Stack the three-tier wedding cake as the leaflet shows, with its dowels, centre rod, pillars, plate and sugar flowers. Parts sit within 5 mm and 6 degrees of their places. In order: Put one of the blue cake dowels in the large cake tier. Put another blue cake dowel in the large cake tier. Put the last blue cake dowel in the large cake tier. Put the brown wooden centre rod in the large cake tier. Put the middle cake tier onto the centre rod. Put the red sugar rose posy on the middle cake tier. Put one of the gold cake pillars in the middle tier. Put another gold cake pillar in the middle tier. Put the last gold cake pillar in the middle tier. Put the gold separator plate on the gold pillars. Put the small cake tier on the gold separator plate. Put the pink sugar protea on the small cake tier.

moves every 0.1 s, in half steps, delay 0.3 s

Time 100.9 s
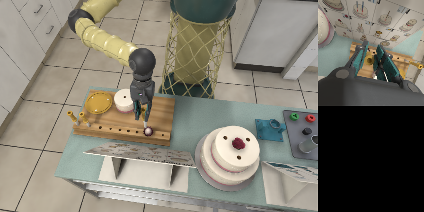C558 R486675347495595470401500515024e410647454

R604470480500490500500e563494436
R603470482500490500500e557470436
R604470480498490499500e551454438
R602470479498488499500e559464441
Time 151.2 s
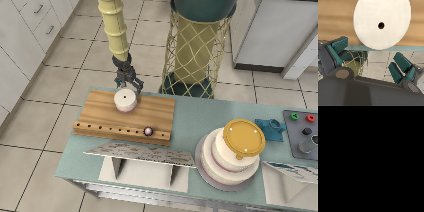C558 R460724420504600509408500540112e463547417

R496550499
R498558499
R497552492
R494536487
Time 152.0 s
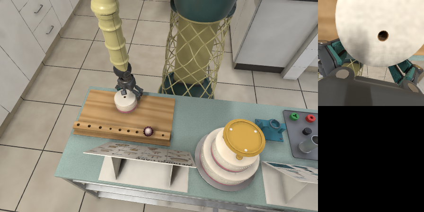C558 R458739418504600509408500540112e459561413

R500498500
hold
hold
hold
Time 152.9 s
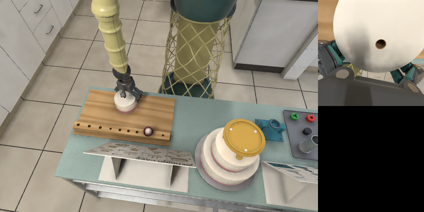C558 R457739416504600509408500540111e459562412

hold
hold
hold
hold
R500490500
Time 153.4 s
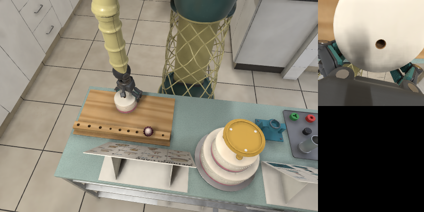C558 R458739416504600509408500540111e460562413

R500480500
R501480498
hold
R502494501
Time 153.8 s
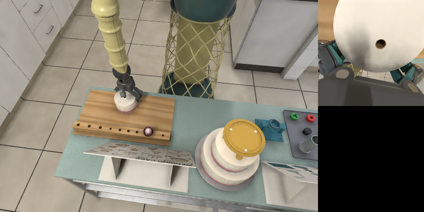C558 R457739416504599509408500540111e460562413

R500496500
hold
hold
R514468492
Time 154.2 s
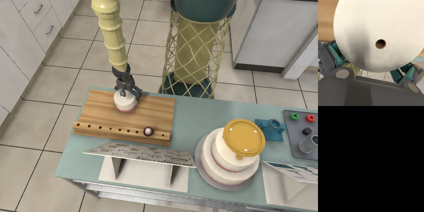C558 R458737416504599509408500540111e461559413

R531442482
R554434465
R575440454e611448489
R584442449499500502500e626452490
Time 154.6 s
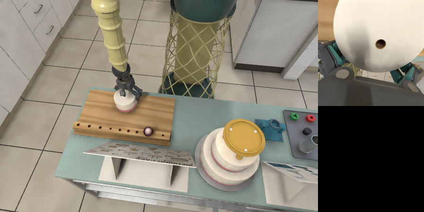C558 R458735415504599509408500540111e462557413

R585442447e620454499
R582442448
R581442450
R584444449498500499500
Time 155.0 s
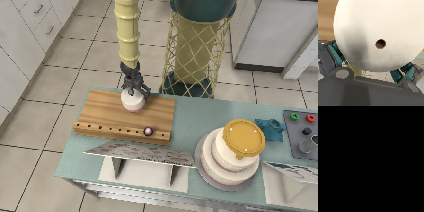C558 R473722406503600509408500540111e484545412

R585444447
R583444446e592466527
R582442448e564466529
R582442448e539466528
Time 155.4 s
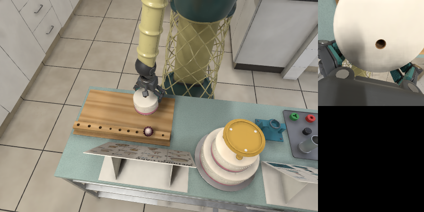C558 R491709395503600509409499541111e509536414

R580444449e524466526
R582444448e514470525
R582444448e507472522
R582442448e501476520
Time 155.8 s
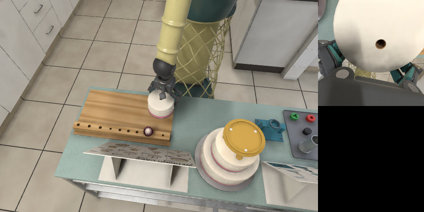C558 R507699385503600509409499540111e526529420

R582442448e494480515
R581442450498502499500e489484511
R581444450e483488504
R582444448e478494500
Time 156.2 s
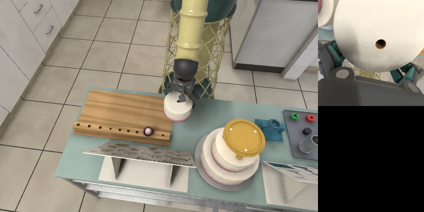C558 R527686373503600509409499540111e529523425

R582444448e476500495
R582444448e474506490
R582444448e488510491
R584444449e502514490
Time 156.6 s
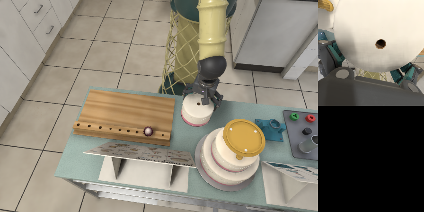C558 R545674361503600509409499541111e527520427

R584444449e505518487
R584448449e502526479
R584462449e503540471
R576502452e506560462
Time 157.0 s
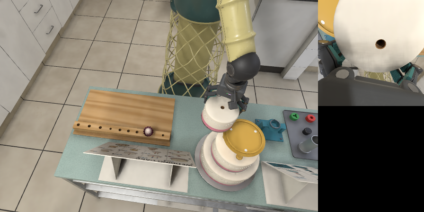C558 R561663351503600509409499541111e524523425

R564542460e505578453
R541566477e505570459
R516564491e506548474
R502538501e504522489
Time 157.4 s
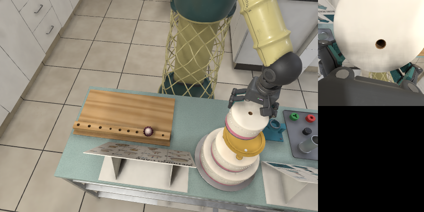C558 R579654340503600509409499541111e526532418

Re503502499
R499496504498502499500
R499498502
hold
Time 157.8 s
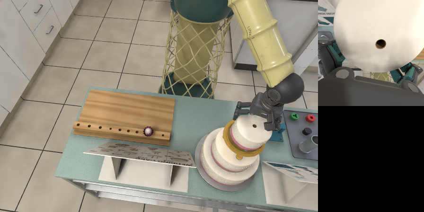C558 R586668335503600509409499541111e526544412

R497502501
R497508503
R497510501
R500510500
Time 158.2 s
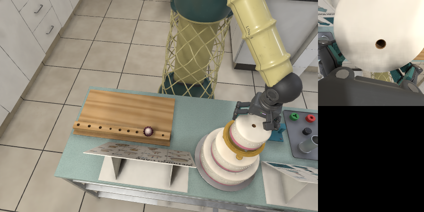C558 R586668335504600509409500542111e526543412

R500510500
R499508502
R499502502
hold
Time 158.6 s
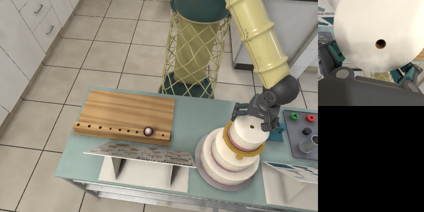C558 R586670336504600509409500542111e526545411

hold
R500500500500500500514
hold
hold
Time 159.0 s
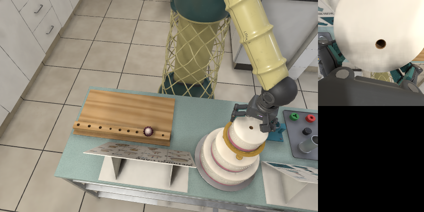C558 R586672336504600509409500542111e526545411

hold
hold
hold
hold
R507490516
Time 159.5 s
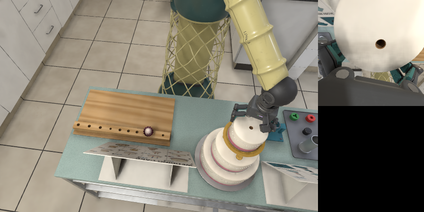C558 R586672336504600509409500542112e526546411

R513476528
R512448526498498499500
R509420516497496497500
R498402510495494496500
R484404509493492495500
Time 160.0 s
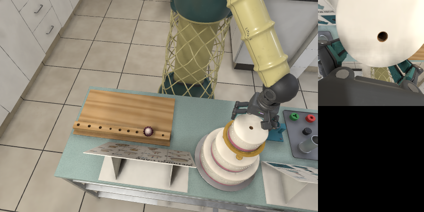C558 R587670339504600509409500542112e527542413

R459434523492490493500
R433470534490490492500e422446530
R420514540491490495500e426466521
R417544537493492497500e440482511
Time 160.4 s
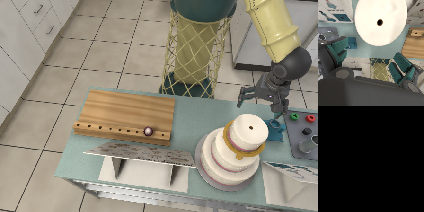C558 R586651341506600505408504538112e523528420

R421560534494494500500e454494504
R425560529493496502500e461498502
R421562528493496502500
R419560522491496501500
